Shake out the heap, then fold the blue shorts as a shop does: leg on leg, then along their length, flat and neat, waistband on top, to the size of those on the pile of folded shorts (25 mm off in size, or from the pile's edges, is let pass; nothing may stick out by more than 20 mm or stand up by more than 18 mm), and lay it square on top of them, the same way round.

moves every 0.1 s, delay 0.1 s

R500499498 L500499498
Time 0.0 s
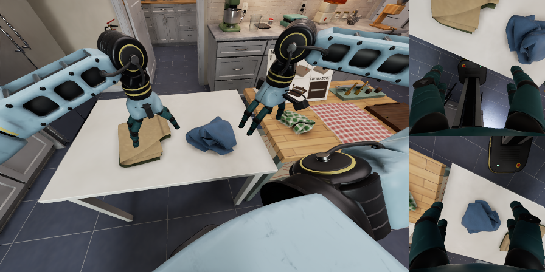C550 R545578332500600500416500446112t519434631i519566631m481566631r481434631e607527287 L460580322500600500584500554111t519566631i519434631m481434631r481566631e415539262 E468550

B502499495
B507495484
R500500500 L500500500 B515489468
B521484454
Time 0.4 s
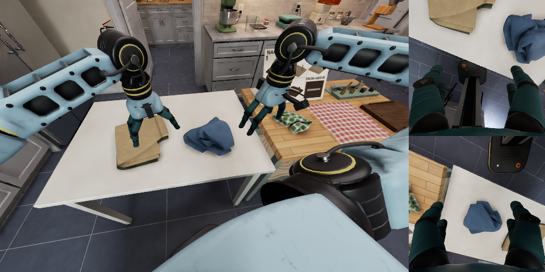C550 R545578332500600500416500446112t519434631i519566631m481566631r481434631e608528289 L460580322500600500584500554111t519566631i519434631m481434631r481566631e415540264 E468550

B526480442
B530477434
L501499498 B531475430
B530475431
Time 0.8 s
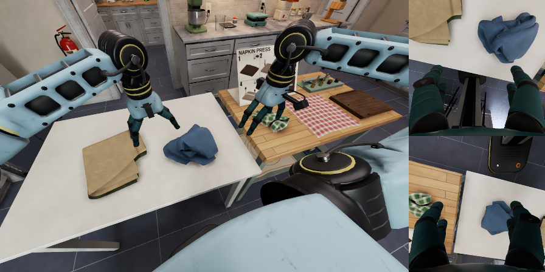C550 R545578332500600500416500446112t519434631i519566631m481566631r481434631e608527287 L460581322500600500584500554111t519566631i519434631m481434631r481566631e415539261 E468550

B529477435
B525481443
B520485455
B514490470
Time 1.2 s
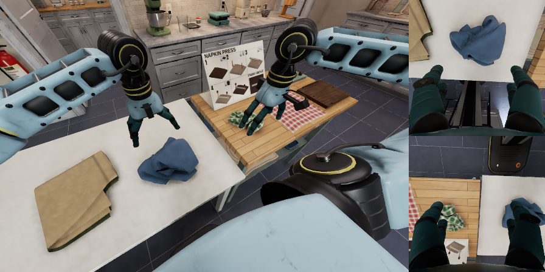C550 R545578331500600500416500446112t519434631i519566631m481566631r481434631e607527286 L460581321500600499584501554111t519566631i519434631m481434631r481566631e414539260 E468550

B506495486
hold
hold
hold
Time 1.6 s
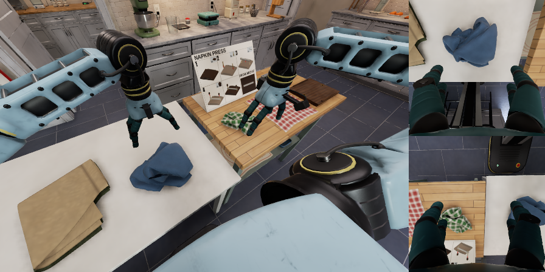C550 R545578331500600500416500446112t519434631i519566631m481566631r481434631e607527287 L460580321500600500584500554111t519566631i519434631m481434631r481566631e414539262 E468550

hold
hold
hold
hold
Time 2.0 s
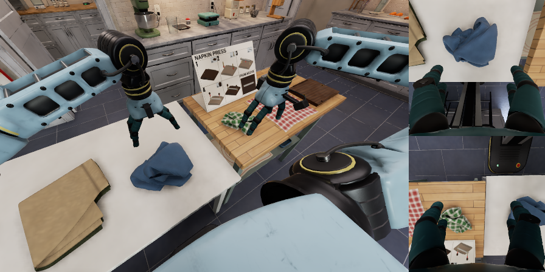C550 R545578332500600500416500446112t519434631i519566631m481566631r481434631e607527287 L460581322500600500584500554111t519566631i519434631m481434631r481566631e415539261 E468550

hold
hold
hold
E501500
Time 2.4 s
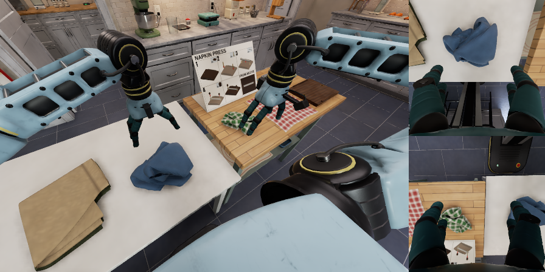C550 R545578332500600500416500446112t519434631i519566631m481566631r481434631e607527288 L460580322500600500584500554111t519566631i519434631m481434631r481566631e415539262 E468550

E514502
E542505
E575509
E599512
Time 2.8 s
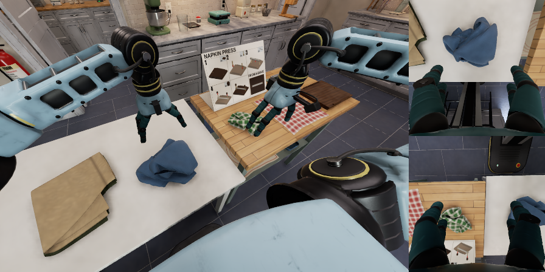C551 R559578325500600500409500459112t519434631i519566631m481566631r481434631e614527272 L474580327500600500591500541111t519566631i519434631m481434631r481566631e420539274 E476551

E603513
E586511
E554507
hold
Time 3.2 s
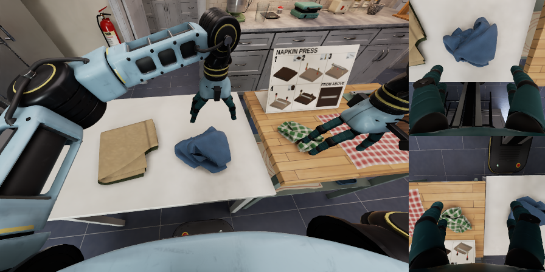C554 R590577296500600500400500496112t519434631i519566631m481566631r481434631e621526226 L511579330500600500600500504111t519566631i519434631m481434631r481566631e442538301 E498554

hold
hold
hold
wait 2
L492503507
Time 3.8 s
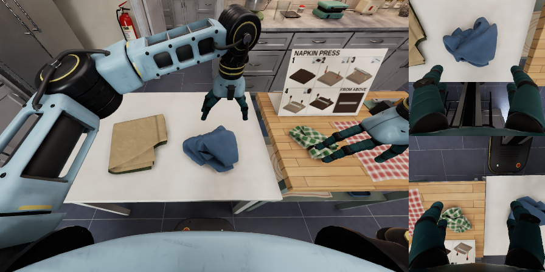C554 R592577293500600500400500499112t519434631i519566631m481566631r481434631e621526222 L515579330500600500600500501111t519566631i519434631m481434631r481566631e444538303 E500554

L485507517
L476512530
L469515539
L465517544501499500500
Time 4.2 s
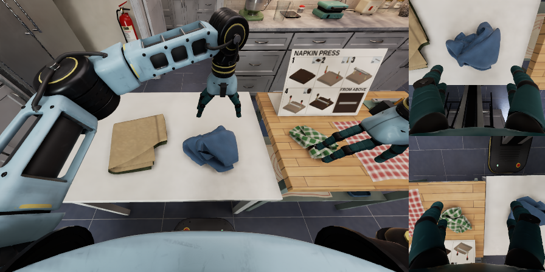C554 R592577293500600500400500499112t519434631i519566631m481566631r481434631e621526222 L508583339500600499600500501111t519566631i519434631m481434631r481566631e441540304 E500554

L464518545
L464518545
L465517544
L469515538
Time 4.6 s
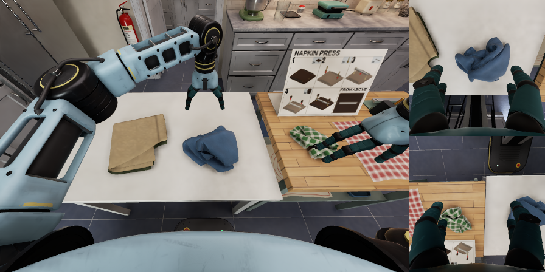C554 R592577293500600500400500499112t519434631i519566631m481566631r481434631e621526222 L496589355500600499600500502111t519566631i519434631m481434631r481566631e439543304 E500554

L475512530501499500500
L485507518
hold
L497500501
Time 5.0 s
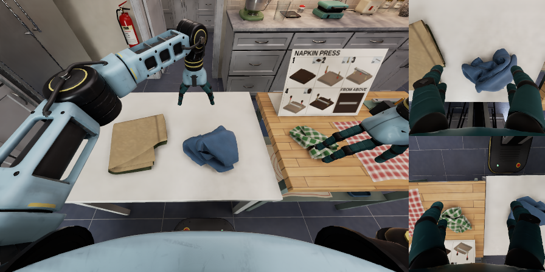C554 R592577293500600500400500499112t519434631i519566631m481566631r481434631e621526222 L490592363500600499600500502111t519566631i519434631m481434631r481566631e441545304 E500554

hold
hold
hold
hold
hold
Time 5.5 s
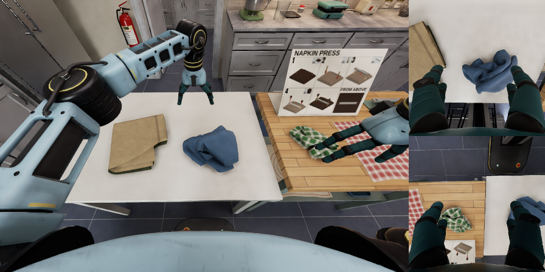C554 R592577293500600500400500499112t519434631i519566631m481566631r481434631e621526222 L490592363500600500600500502111t519566631i519434631m481434631r481566631e440545304 E500554

L499499498
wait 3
L499504498500499500500t500497501i500504502m500504502r500496502
L499510497500498500500t500492503i500512504m500512504r500488504
L499518496500496500500t500495500i500504500m500504500r500496500
L499523496500495500500
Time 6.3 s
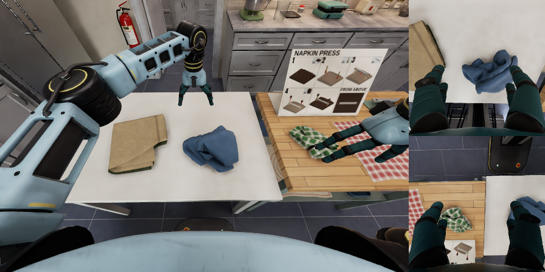C554 R592577293500600500400500499112t519434631i519566631m481566631r481434631e621526222 L490595362500600500600500504105t519561633i519440633m481440633r481560633e440546304 E500554

L499525496500494500500t500500498i500499497m500499497r500501497
L499526495500494500500t500497499i500501498m500501498r500499498
L499527495500494499500t500496499i500503499m500503499r500497499
L499527495500494499500t500495500i500505500m500505500r500495500
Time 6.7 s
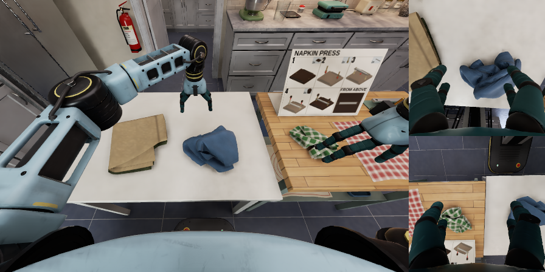C554 R592577293500600500400500499112t519434631i519566631m481566631r481434631e621526222 L490603361500600500599500511101t519558631i519441631m481441631r481559631e438550304 E500554

L499527496500494499500t500495500i500506500m500506500r500494500
L499527495500494500500t500494500i500506500m500506500r500494500
L499527495500494500500t500495500i500505500m500505500r500494500
L499527495500494500500t500495500i500506500m500506500r500494500
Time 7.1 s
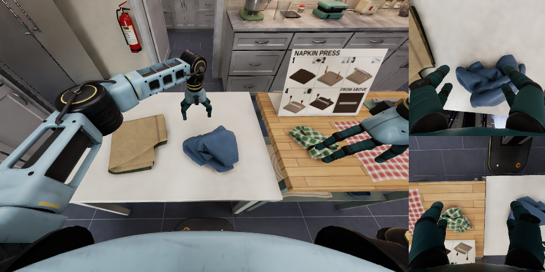C554 R592577293500600500400500499112t519434631i519566631m481566631r481434631e621526222 L490613360500600500598500518088t519551631i519447631m481447631r481553631e437555304 E500554

L499526496501493500500t500494500i500506500m500506500r500494500
L499526496501493500500t500494500i500511500m500511500r500494500
L499527495500494500500t500494500i500506500m500506500r500494500
L499527495500494500500t500494500i500505500m500505500r500494500
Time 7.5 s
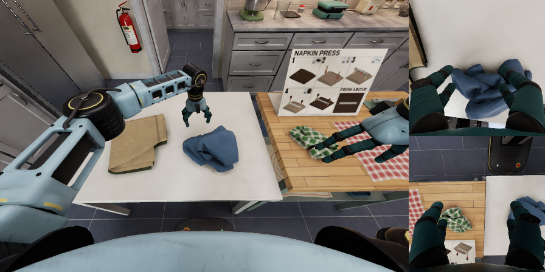C554 R592577293500600500400500499112t519434631i519566631m481566631r481434631e621526222 L490623359500600500597500526072t519545631i519456631m481456631r481546631e437559304 E500554

L499527496500494500500t500495500i500505500m500505500r500494500
L499525496501494500500t500495500i500505500m500505500r500494500
L499522496501495499500t500495500i500505500m500505500r500495500
L499517496500496499500t500496500i500505500m500505500r500495500
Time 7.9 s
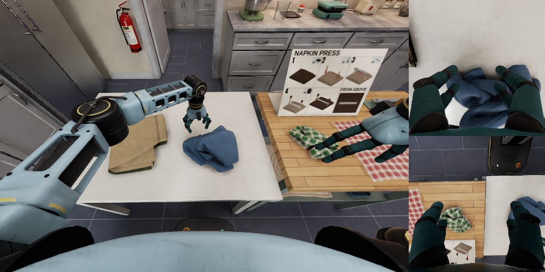C554 R592577293500600500400500499112t519434631i519566631m481566631r481434631e621526222 L490632358500600500594500533061t519538631i519461631m481461631r481540631e438564303 E500554

L499511497t500495500i500509500m500509500r500491500
L499505498500499500500t500489499i500517498m500517498r500483498
Lt500500501i500501500m500501500r500499500
Lt500503500i500495500m500495500
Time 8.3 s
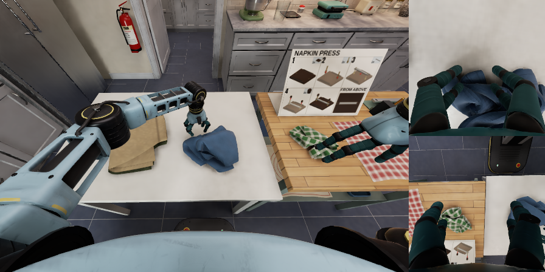C554 R592577293500600500400500499112t519434631i519566631m481566631r481434631e621526222 L490636357500600500593500536040t519529631i519473630m481473630r481528630e438565303 E500554

hold
Lt500502500
hold
L500501499
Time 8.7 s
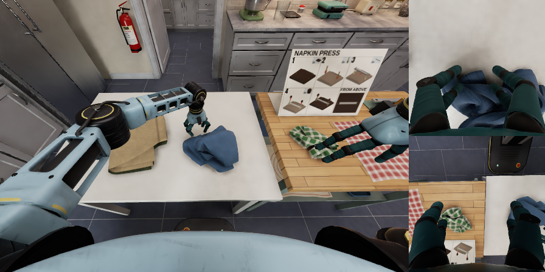C554 R592577293500600500400500499112t519434631i519566631m481566631r481434631e621526222 L490636357500600500593500536053t519535631i519465631m481465631r481534631e438565303 E500554

L500504499
L499506499
L499506499
L499506499
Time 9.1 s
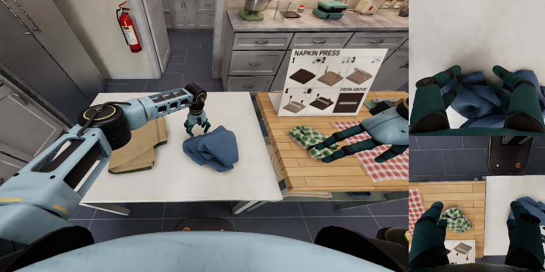C554 R592577293500600500400500499112t519434631i519566631m481566631r481434631e621526222 L490638357500600500593500536053t519535631i519465631m481465631r481534631e439566303 E500554

L499506499
L499506498
L499506498
L499507498
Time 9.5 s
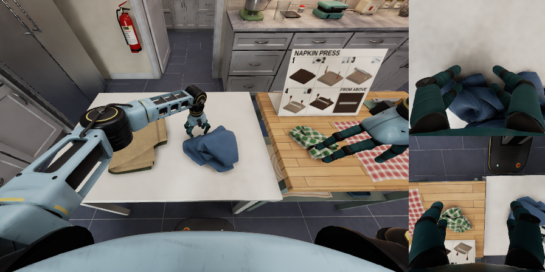C554 R592577293500600500400500499112t519434631i519566631m481566631r481434631e621526222 L490640357500600500593500536053t519535631i519465631m481465631r481534631e439567302 E500554

L500507499
L500507499
L500506498
L500506496
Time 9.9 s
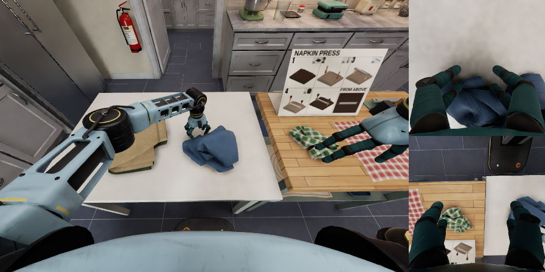C554 R592577293500600500400500499112t519434631i519566631m481566631r481434631e621526222 L490643357500600500593500536053t519535631i519465631m481465631r481534631e440568302 E500554

L500505495
L500505495m500500501
L500506496
L500506497
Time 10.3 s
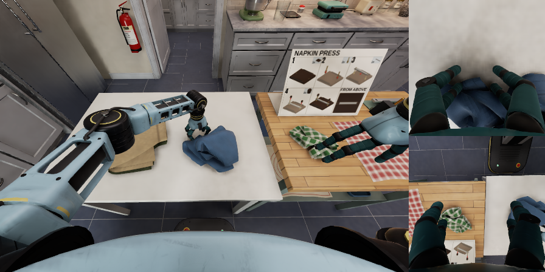C554 R592577293500600500400500499112t519434631i519566631m481566631r481434631e621526222 L490645356500600500593500536053t519535631i519465631m481466631r481534631e440569302 E500554

L500507498
L499507499
L499499499
L499499499
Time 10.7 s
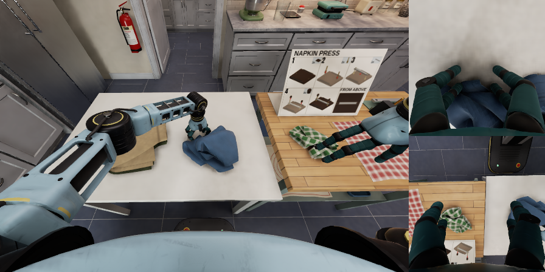C554 R592577293500600500400500499112t519434631i519566631m481566631r481434631e621526223 L490646356500600499593501536053t519535631i519465631m481466631r481534631e441570302 E500554

hold
hold
hold
hold
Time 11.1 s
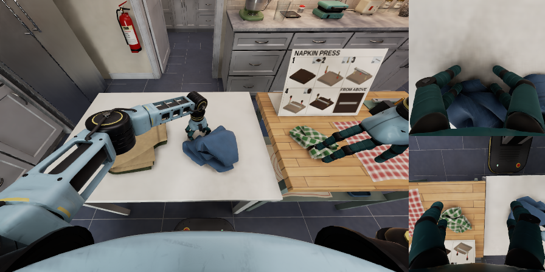C554 R592577293500600500400500499112t519434631i519566631m481566631r481434631e621526222 L491646356500600500593500536053t519535631i519465631m481465631r481534631e441570302 E500554

hold
Lm500499500
L499501499
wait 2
L499501499m500499500
L499502499t500498500i500502500m500502500r500498500
Lt500497500i500505500m500505500r500495500
Lt500499500i500501500m500501500r500499500
Lt500496499i500505499m500506499r500495499
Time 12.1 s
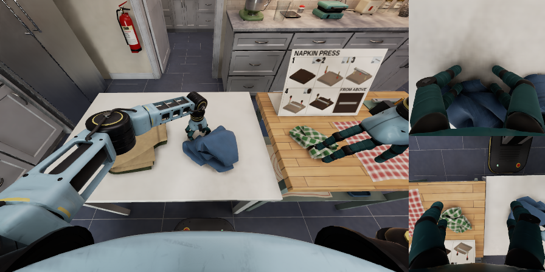C554 R592577293500600500400500499112t519434631i519566631m481566631r481434631e621526223 L490646356500600499593500536049t519533631i519468631m481466631r481532631e441570302 E500554

Lt500497500i500502500m500502500r500498500
Lt500497500i500505500m500505500r500495500
Li500500501m500501501r500500501
Lt500497500i500504500m500505500r500496500
Li500502500m500502500r500498500
